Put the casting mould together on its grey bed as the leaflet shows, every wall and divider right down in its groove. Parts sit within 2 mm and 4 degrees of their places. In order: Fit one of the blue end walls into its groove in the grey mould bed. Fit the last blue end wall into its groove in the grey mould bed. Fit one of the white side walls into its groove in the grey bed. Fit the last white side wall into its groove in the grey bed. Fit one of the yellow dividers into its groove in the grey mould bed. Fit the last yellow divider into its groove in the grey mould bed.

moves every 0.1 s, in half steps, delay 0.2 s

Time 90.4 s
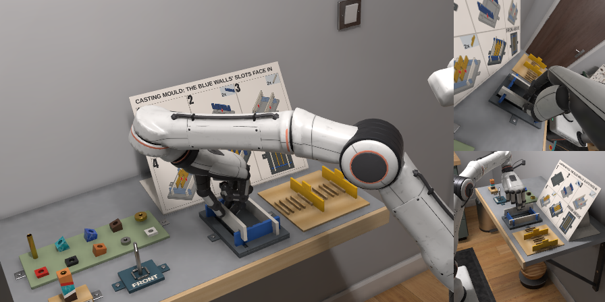C528 R488683529504600503587495548002t521555676i533578678m508578677r486558585l472553580e553625473

R498504499
hold
R496502498
R496504498
hold
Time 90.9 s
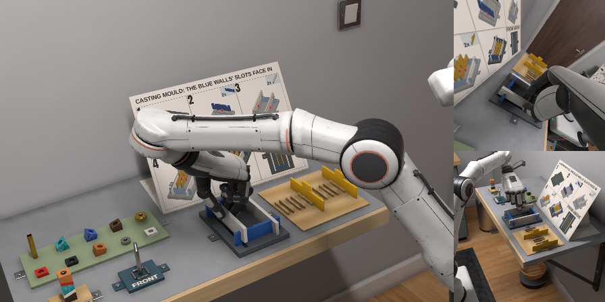C528 R488684529504600503587495548002t521555676i533578678m508578677r486558585l472553580e553625473

R496502498
R498502499
R498504499
R496506498
R497508497
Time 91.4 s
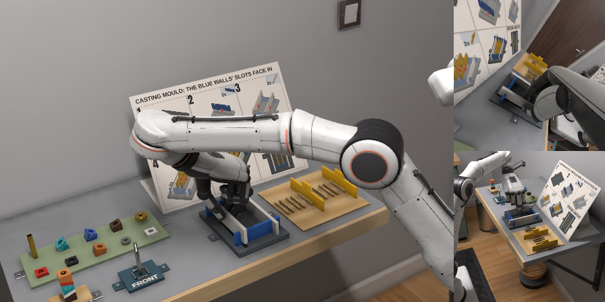C528 R488685529504600503587495548002t521555676i533578678m508578677r486558585l472553580e553625473

R499510497
R498508499
hold
R496502498
R496502498
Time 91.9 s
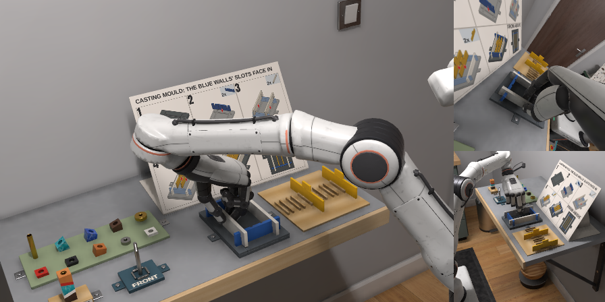C528 R488687529504600503587495548002t521555676i533578678m508578677r486558585l472553580e554625473

R496504498
R498504499
R498504499
R496504498
R496504498
